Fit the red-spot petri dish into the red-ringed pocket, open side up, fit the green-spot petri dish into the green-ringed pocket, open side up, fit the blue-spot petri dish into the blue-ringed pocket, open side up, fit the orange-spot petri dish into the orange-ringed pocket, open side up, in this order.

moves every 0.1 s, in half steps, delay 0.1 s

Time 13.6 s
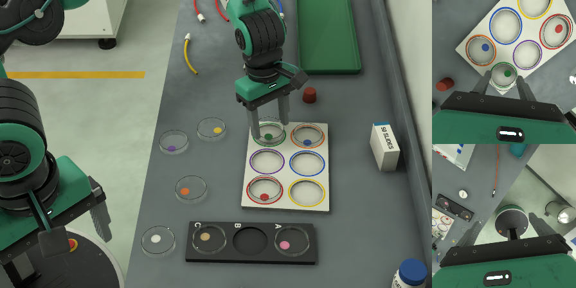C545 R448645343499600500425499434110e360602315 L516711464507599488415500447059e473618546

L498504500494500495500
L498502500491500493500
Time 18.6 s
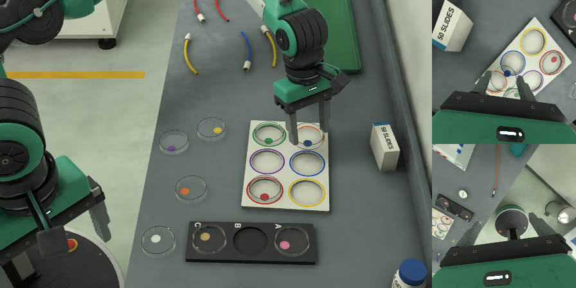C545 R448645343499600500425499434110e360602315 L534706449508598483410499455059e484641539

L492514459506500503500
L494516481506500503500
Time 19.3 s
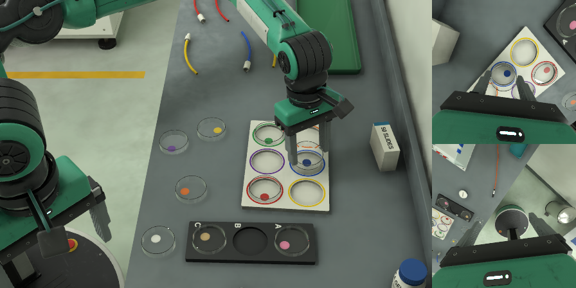C545 R448645343499600500424499434110e360602315 L533709443506599487410499456059e488652534

L498504500
L498510500
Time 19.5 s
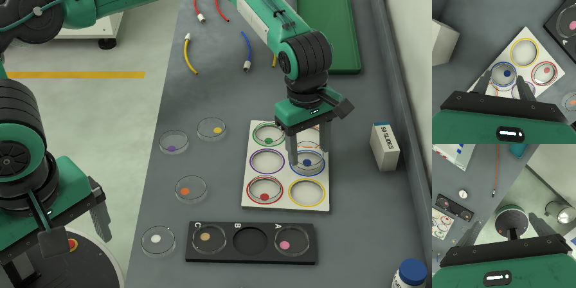C545 R448645343499600500425499434110e360602315 L533709443506599487410499456059e488652534

L498512500
L498510500
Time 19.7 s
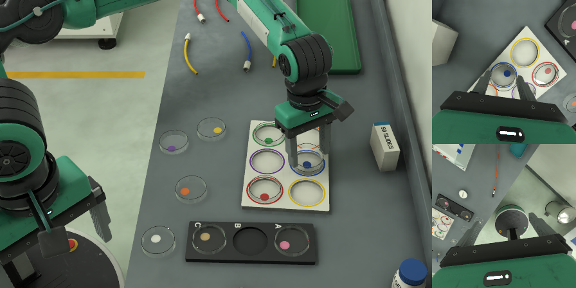C545 R448645343499600500425499434110e360602315 L533711443506599487410499456059e488653534

L498506500496500498500
L498504498494500495500
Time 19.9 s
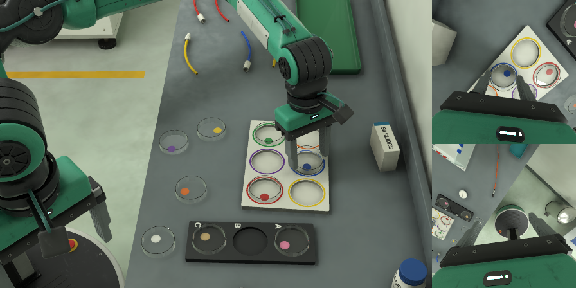C545 R448645343499600500425499434110e360602315 L533712443506599486410499456059e488652534

L498502500490500495500
L498504502489500495500
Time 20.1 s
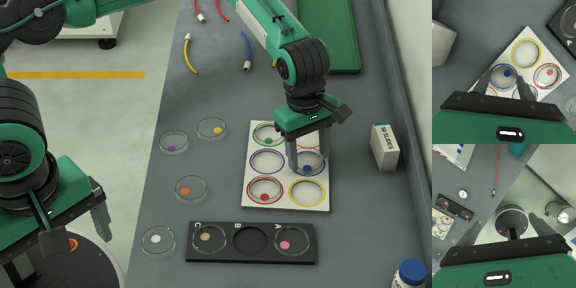C545 R448645343499600500425499434110e360602315 L533713443508598483410500456059e487650535

L498502504490500495500
L496502502492500497500
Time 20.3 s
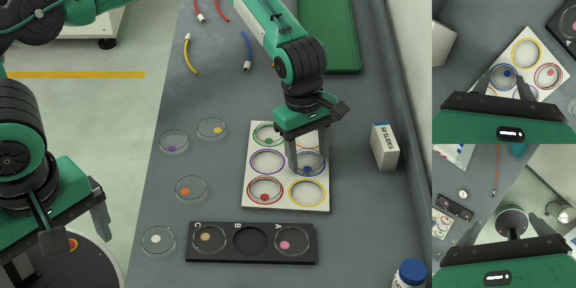C545 R448645343499600500425499434110e360602315 L533713443510597479410500455059e486647537

hold
hold
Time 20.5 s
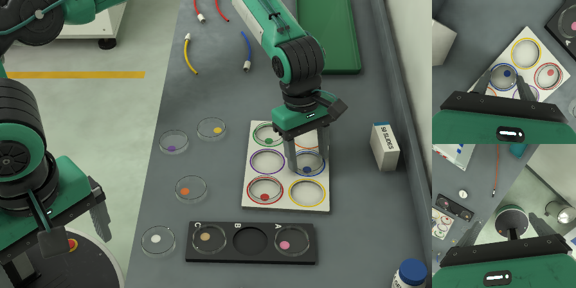C545 R448645343499600500425499434110e360602315 L533714443510597477410499455059e486646538

hold
L498496500500500498515
hold
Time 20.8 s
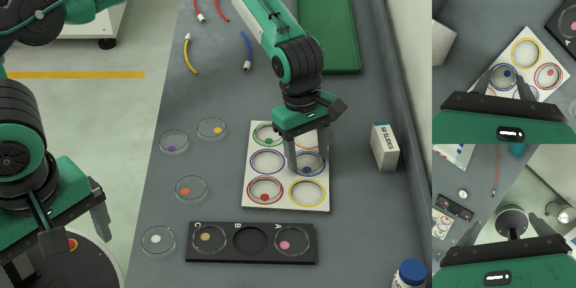C545 R448645343499600500425499434110e360602315 L533714443510597478410499455059e486646538

hold
hold
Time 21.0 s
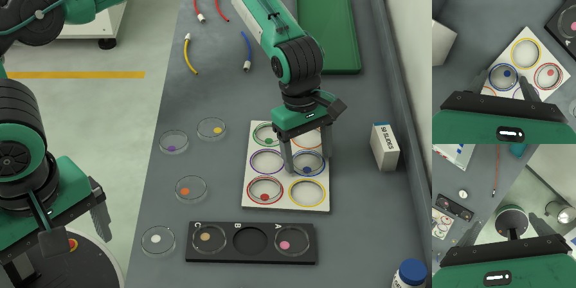C545 R448645343499600500425499434110e360602315 L533714443511597478410500455074e486645538

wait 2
L496482502
L490468499
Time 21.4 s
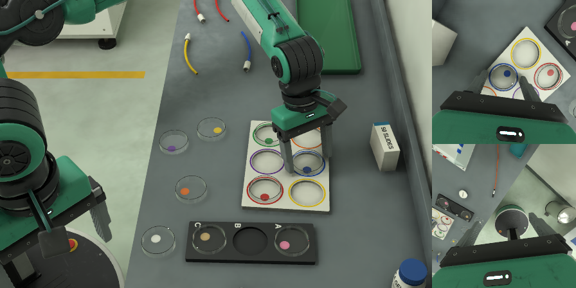C545 R448645343499600500425499434110e360602315 L533713443511597478410500455074e486645538

L463462492
L429466484
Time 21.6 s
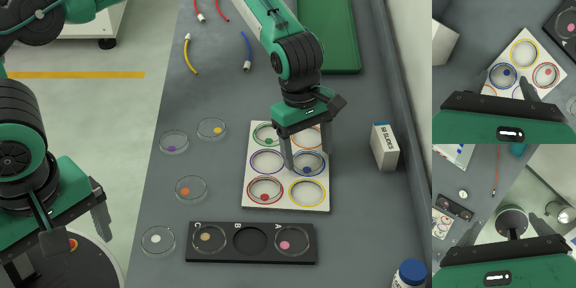C545 R448645343499600500425499434110e360602315 L532710443511597478411500455074e485643538

L406476480
L394488476
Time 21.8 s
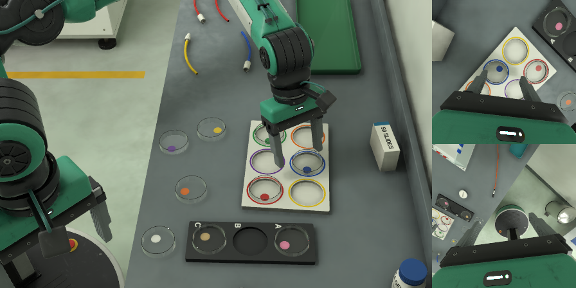C545 R448645343499600500425499434110e360602315 L524706441511597478411500455074e484640540

L388496474498500502500
L388498474
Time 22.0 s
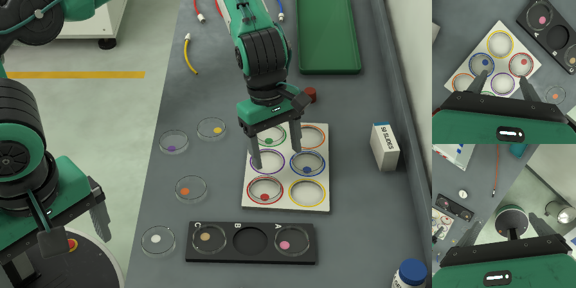C545 R448645343499600500425499434110e360602315 L512706438511597478411500455074e484639540

L386498473
L388500474
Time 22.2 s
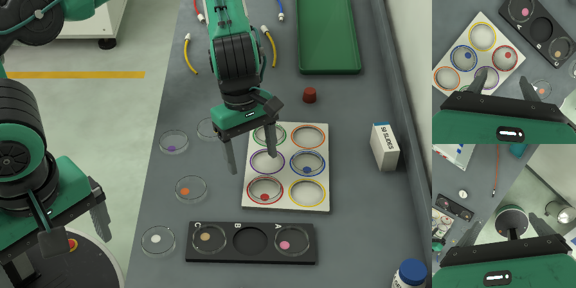C545 R448645343499600500425499434110e360602315 L500706435511597477411500455074e484641539

L396502477
L408508480
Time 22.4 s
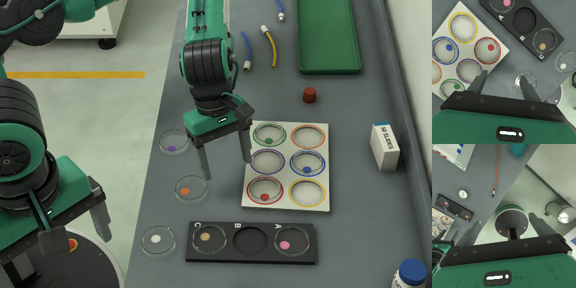C545 R448645343499600500425499434110e360602315 L489706433511597477411500455074e486646537

L433514485
L461516492
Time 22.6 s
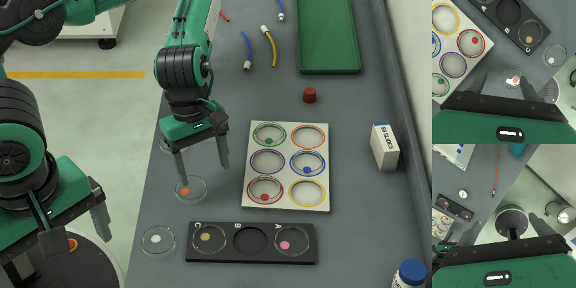C545 R448645343499600500425499434110e360602315 L480707430511597477411499455074e488652535

L482510496
hold
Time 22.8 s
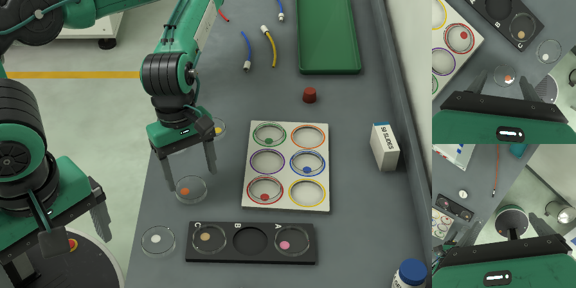C545 R448645343499600500425499434110e360602315 L477709430511597477411499455074e488654534

hold
hold
